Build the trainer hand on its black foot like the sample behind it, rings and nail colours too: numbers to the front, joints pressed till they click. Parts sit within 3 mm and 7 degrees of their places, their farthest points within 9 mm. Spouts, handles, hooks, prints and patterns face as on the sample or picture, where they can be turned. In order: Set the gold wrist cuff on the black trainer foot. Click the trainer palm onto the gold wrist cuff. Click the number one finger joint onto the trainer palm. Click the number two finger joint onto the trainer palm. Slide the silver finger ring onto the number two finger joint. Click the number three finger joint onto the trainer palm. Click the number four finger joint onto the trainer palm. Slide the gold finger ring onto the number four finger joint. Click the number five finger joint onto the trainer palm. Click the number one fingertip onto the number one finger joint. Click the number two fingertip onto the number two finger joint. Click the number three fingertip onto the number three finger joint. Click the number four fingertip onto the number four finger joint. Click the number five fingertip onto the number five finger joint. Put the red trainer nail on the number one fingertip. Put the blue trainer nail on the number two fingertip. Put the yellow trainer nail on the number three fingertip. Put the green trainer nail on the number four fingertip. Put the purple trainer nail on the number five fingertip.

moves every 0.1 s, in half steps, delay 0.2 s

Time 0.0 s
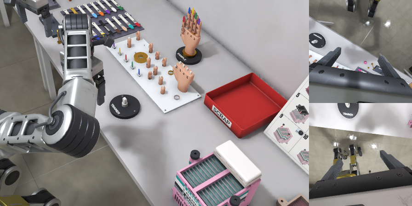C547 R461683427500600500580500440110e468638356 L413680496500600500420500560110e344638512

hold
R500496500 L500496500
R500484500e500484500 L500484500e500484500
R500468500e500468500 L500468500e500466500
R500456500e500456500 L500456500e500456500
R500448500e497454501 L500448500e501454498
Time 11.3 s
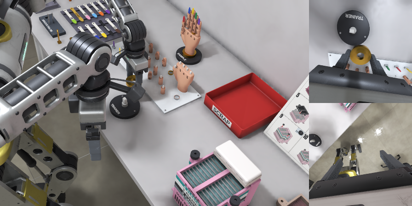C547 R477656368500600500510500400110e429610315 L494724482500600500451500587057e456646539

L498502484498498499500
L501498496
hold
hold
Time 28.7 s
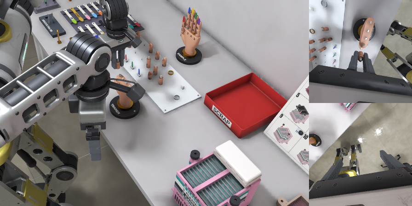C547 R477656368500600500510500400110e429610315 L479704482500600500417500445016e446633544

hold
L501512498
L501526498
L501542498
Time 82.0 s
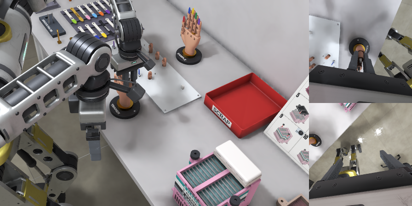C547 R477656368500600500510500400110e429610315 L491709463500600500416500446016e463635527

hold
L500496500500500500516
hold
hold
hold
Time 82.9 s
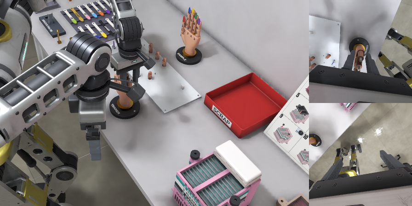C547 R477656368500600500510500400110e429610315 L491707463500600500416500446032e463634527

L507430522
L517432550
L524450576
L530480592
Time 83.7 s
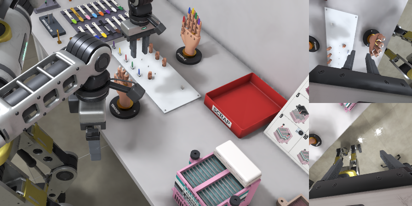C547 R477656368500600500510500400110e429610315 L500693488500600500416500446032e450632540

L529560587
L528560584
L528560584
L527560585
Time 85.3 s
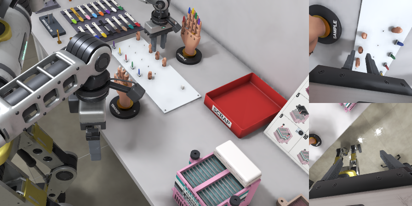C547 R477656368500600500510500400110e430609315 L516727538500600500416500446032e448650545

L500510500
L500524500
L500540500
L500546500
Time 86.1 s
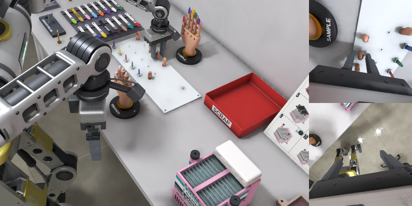C547 R477656368500600500510500400110e430609315 L516737539500600500416500446032e450654544

hold
L500500500500502500468
hold
hold
hold
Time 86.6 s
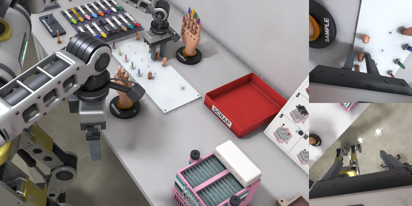C547 R477656368500600500510500400110e429609315 L516738538500600500416500446030e450655544

L500498500
L500488500
L498476496
L488460482
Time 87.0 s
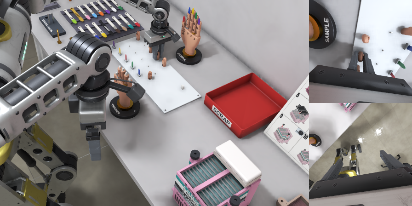C547 R477656368500600500510500400110e430609315 L516738538500600500416500446015e450655544

L477450463
L462444441
L452446427
L448446420
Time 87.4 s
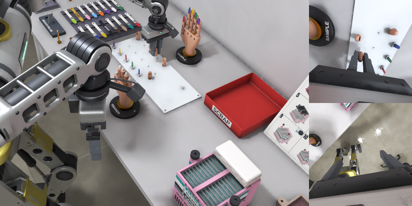C547 R477656368500600500510500400110e430609315 L513729533500600500416500446015e447651546

L446448418e479472510
L446448418e484470506
L446446418499498502500
L447446417
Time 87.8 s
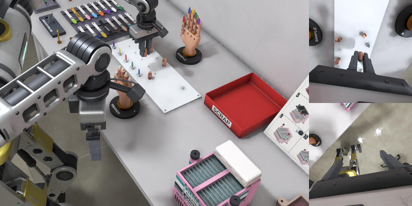C547 R477656368500600500510500400110e430609315 L501718516501600500416501446015e441645550

L447446417
L449446418
L449448421
L452454427e517466482
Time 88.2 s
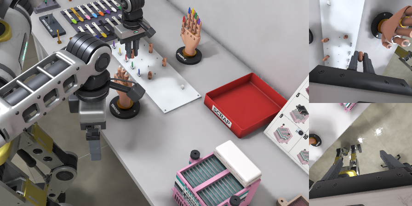C547 R477656368500600500510500400110e429610315 L490706498501600500416501446015e440640550

L460460437
L472472455
L482484473
L491492489
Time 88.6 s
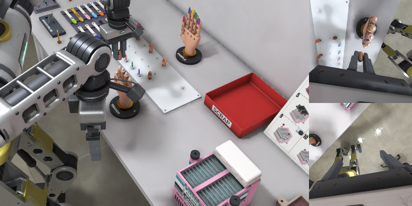C547 R477656368500600500510500400110e429610315 L480696484500600500416500446015e443633546

hold
hold
hold
L503510499
L503520499
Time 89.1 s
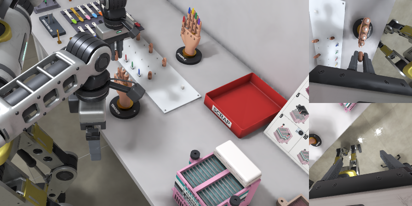C547 R477656368500600500510500400110e429610315 L479695482500600500416500446015e444632545

L501536498
L500548500
L500550500
L500546500
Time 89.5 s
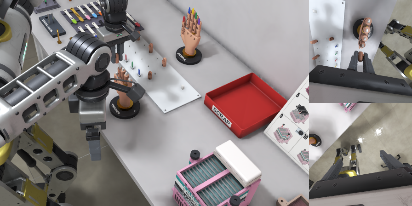C547 R477656368500600500510500400110e429610315 L479699481500600500416500446015e445633544

L500538500
L500528500
L500524500
L500530500
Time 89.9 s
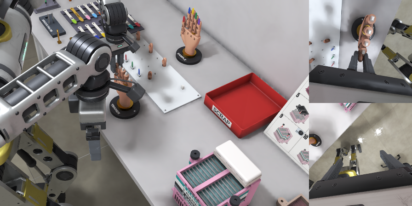C547 R477656368500600500510500400110e429610315 L479709481500600500416500446015e447638544

L502534501
L499534502
L500530500
hold
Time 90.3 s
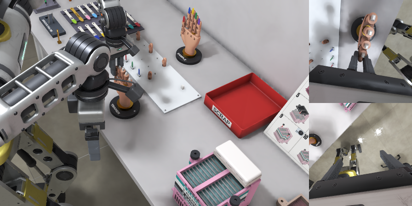C547 R477656368500600500510500401110e429610315 L479711481500600500416500446015e448639544

hold
hold
L499520502
L499512502e501500498
L499506502e501496498
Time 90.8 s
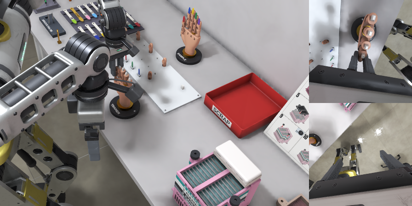C547 R477656368500600500510500401110e430610315 L479711481501600500416501446015e448639544

L499498502e499492497
Le499494497
hold
hold
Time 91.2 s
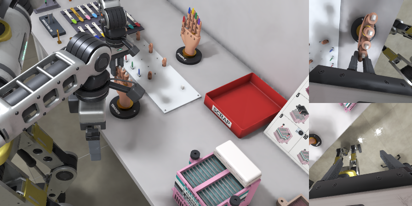C547 R477656368500600500510500400110e429610315 L479711481500600499416500446015e448638544

L500498500
L500498500502500501517
hold
hold
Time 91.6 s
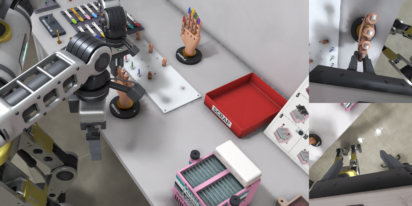C547 R477656368500600500510500400110e429610315 L479711481500600499416500446015e448638544

hold
L500498500
L500488500
L501474503
L500452507
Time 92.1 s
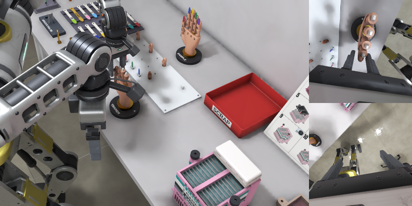C547 R477656368500600500510500400110e429610315 L479711481500600500416500446032e448638544

L502438518
L510448550
L516472580
L518502599
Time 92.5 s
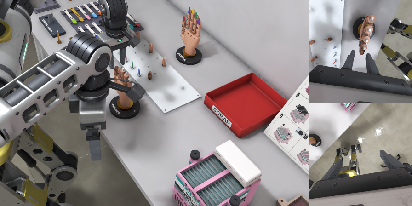C547 R477656368500600500510500400110e429610315 L479702483500600500416500446032e445635545

L518526603
L518538603
L519538602e455522521
L519538602e461514515
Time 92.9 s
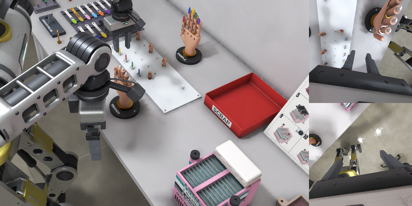C547 R477656368500600500510500400110e429610315 L483700502500600500416500446032e432639553

L520538600
L517538600
L519538602
L519538602
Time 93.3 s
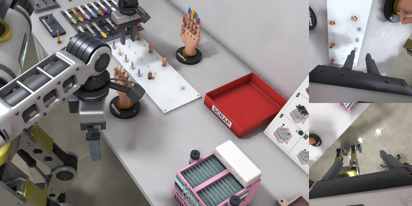C547 R477656368500600500510500400110e429610315 L487709524500600500416499446032e424644557

L520538600
L517536600
L518536599
L518532589
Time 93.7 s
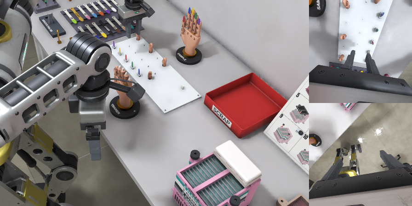C547 R477656368500600500510500400110e429610315 L491717546499600500416499446032e422647558

L515528575e524504492
L511520553e522498493
L507512533e515502496
L504506515
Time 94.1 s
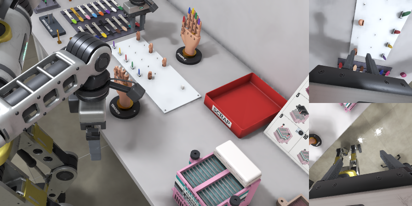C547 R477656368500600500510500400110e429610315 L495724565500600500416499446032e426649556

hold
hold
hold
L498512499
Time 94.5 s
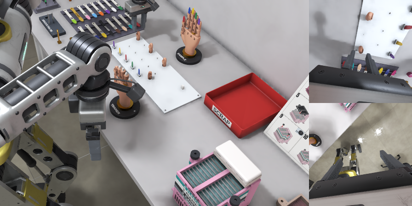C547 R477656368500600500510500400110e429610315 L496726570500600500416500446032e428649556

L498526499
L500544500
L500552500
L500546500
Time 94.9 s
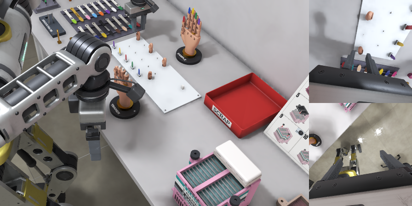C547 R477656368500600500510500400110e429610315 L495728570500600500416500446032e429650556

L500530500501502498500
L500514500
L500504500500500500500
hold
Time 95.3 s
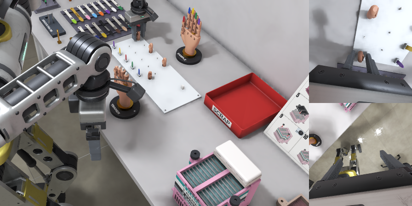C547 R477656368500600500510500400110e429610315 L495738570500600500416500446032e431653555

L500500500
hold
L500500500500500500468
hold
hold
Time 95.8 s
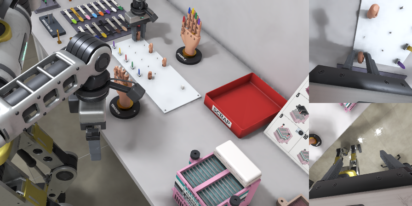C547 R477656368500600500510500400110e429610315 L495738570500600500416500446032e431654555

hold
L500494500
L500482500
L499468487
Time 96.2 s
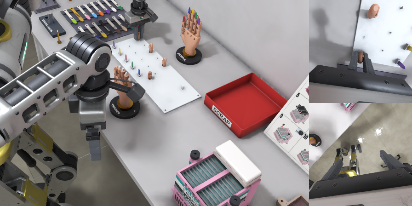C547 R477656368500600500510500400110e429610315 L495738570500600500416500446015e431654555

L494458465
L492452437
L487452415
L486454402
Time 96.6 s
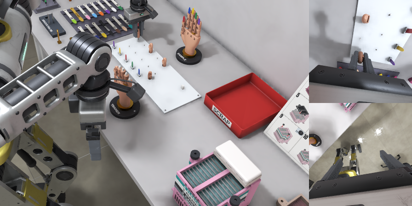C547 R477656368500600500510500400110e429610315 L495731565500600500416500446015e428651556

L487456397e489484502
L487456397e498478499
L487456397
L486456399
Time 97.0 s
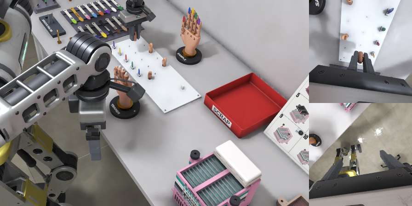C547 R477656368500600500510500400110e429609315 L492721544500600501416501446015e423648557

L486456399
L487456397
L487456397
L488456398
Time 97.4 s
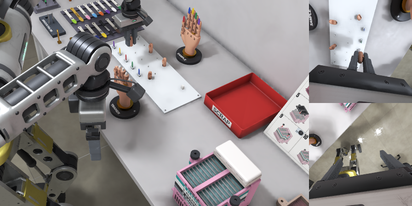C547 R477656368500600500510500400110e429610315 L489711522500600501416501446015e426644556

L487456400e544466477
L486456399
L487454397
L488458403
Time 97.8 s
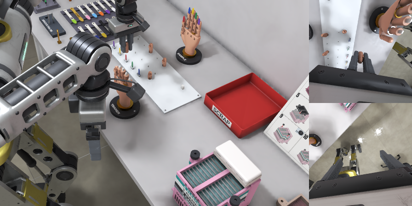C547 R477656368500600500510500400110e429610315 L486702500500600501416501446015e434639552

L489464416
L491472434
L494480455
L497488476
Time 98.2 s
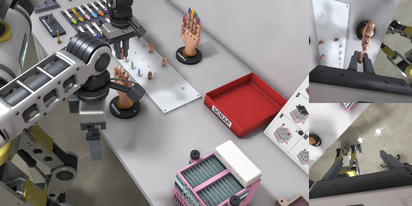C547 R477656368500600500510500400110e429610315 L483693481500600501416501446015e446632543

Le502488494
hold
hold
L500502500500498500500
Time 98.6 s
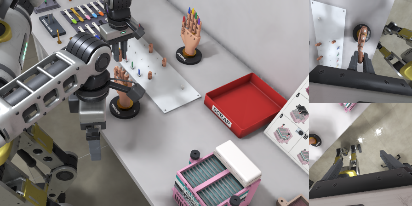C547 R477656368500600500510500400110e429610315 L482691476500600500416500446015e449629540

hold
hold
L500512500
L498524499
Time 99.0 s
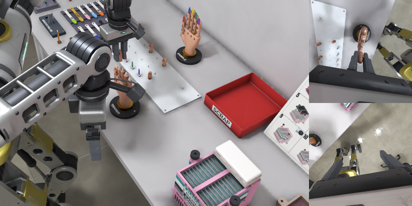C547 R477656368500600500510500400110e429610315 L482691476500600500416500445015e449628540

L500532500
L500534500
L500532500
L500528500
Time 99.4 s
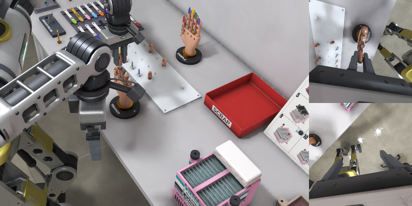C547 R477656368500600500510500400110e429610315 L482696476500600500416500445015e450630540

L500530500
L500532500
L500530500
hold
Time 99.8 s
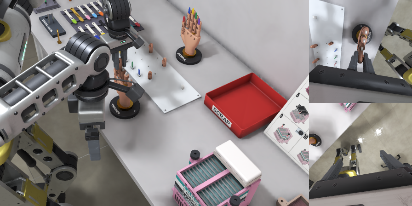C547 R477656368500600500510500401110e429610315 L482699476501600501416501445015e451632540

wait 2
L499522502
L499514502
L499506502
L500498500
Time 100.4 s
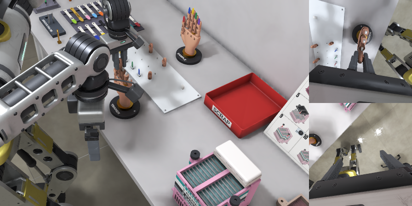C547 R477656368500600500510500400110e429610315 L482699476501600501416501445015e451632539

hold
hold
hold
hold
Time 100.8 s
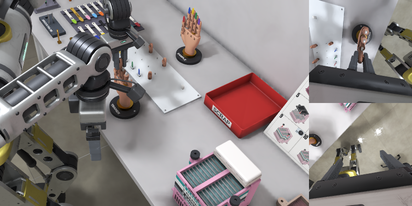C547 R477656368500600500510500400110e429610315 L482699476500600500416500445015e451632540

L500498500500500500517
hold
hold
hold
L500494500
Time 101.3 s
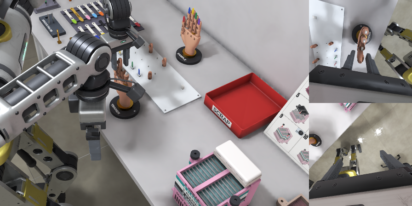C547 R477656368500600500510500400110e429610315 L482699476500600500416501445032e451632540

L500484500
L501468503
L503448507
L509446526
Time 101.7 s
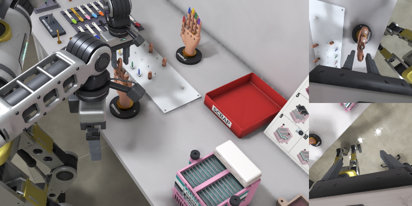C547 R477656368500600500510500400110e429610315 L482697476500600500416500445032e451631540

L518464555e463494526
L527494578e459510533
L532526586
L532546586
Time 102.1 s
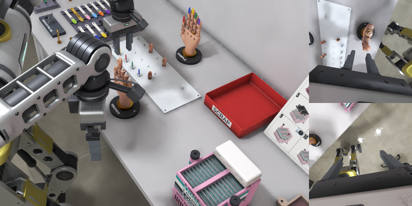C547 R477656368500600500510500400110e429610315 L485687484501600500416500445032e446629543

L530552585
L530552585
L531552583
L531552583
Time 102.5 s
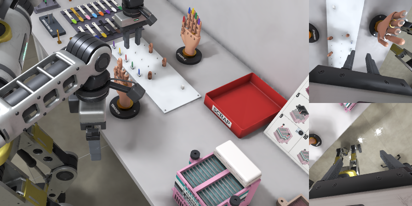C547 R477656368500600500510500400110e429610315 L492697503500600500416500445032e439636549

L531550583e490516508
L530550585
L531550583
L531552583
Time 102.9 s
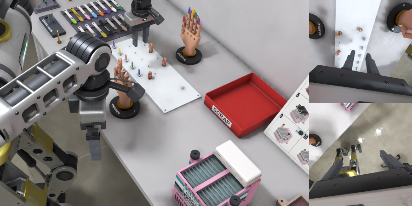C547 R477656368500600500510500401110e429610315 L499708521500600500416500445032e435641552

L531550583
L528546577
L525540567
L519530551
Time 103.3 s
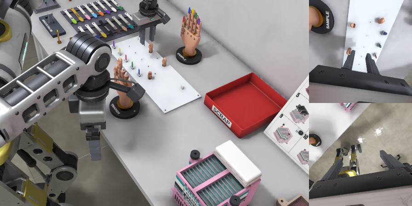C547 R477656368500600500510500400110e429610315 L506720541500600500416500445032e437647552

L514520533
L508510517
L503504507
hold
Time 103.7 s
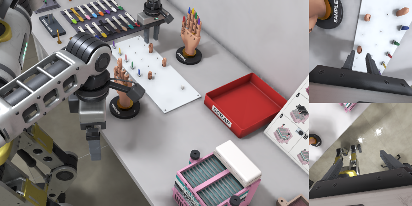C547 R477656368500600500510500400110e429610315 L509725548500600500416500445032e440649551

hold
L500508500500502500500
L500516500
L500532500
L500542500
